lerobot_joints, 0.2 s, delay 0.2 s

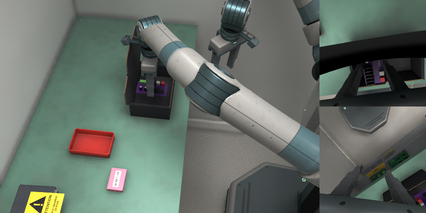R joints 138 33 -115 127 -57 75 -58, 431 -151 145, 3 -6 -100, 67 75 -3, 70. L joints 121 -2 -123 68 132 -75 60, 664 -58 97, 0 1 -100, 9 -100 -1, 55. Torso joints 556. Base. Camera 449 742 1029, 14 -60 -79, -97 -22 0
{"right_j1.pos": 138.4, "right_j2.pos": 32.9, "right_j3.pos": -115.4, "right_j4.pos": 127.1, "right_j5.pos": -57.4, "right_j6.pos": 75.0, "right_j7.pos": -58.3, "right_grip.pos": 55, "left_j1.pos": 120.5, "left_j2.pos": -1.9, "left_j3.pos": -123.0, "left_j4.pos": 67.7, "left_j5.pos": 132.0, "left_j6.pos": -75.2, "left_j7.pos": 59.9, "left_grip.pos": 43, "t1.pos": 556.3, "forward.pos": 0.0, "left.pos": 0.0, "turn_left.pos": 0.0}

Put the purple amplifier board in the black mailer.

{"right_j1.pos": 138.3, "right_j2.pos": 32.9, "right_j3.pos": -115.5, "right_j4.pos": 127.2, "right_j5.pos": -57.6, "right_j6.pos": 74.9, "right_j7.pos": -58.3, "right_grip.pos": 55, "left_j1.pos": 116.5, "left_j2.pos": -1.3, "left_j3.pos": -122.1, "left_j4.pos": 69.6, "left_j5.pos": 127.5, "left_j6.pos": -72.8, "left_j7.pos": 63.0, "left_grip.pos": 39, "t1.pos": 557.7, "forward.pos": 0.2, "left.pos": 0.2, "turn_left.pos": 0.0}
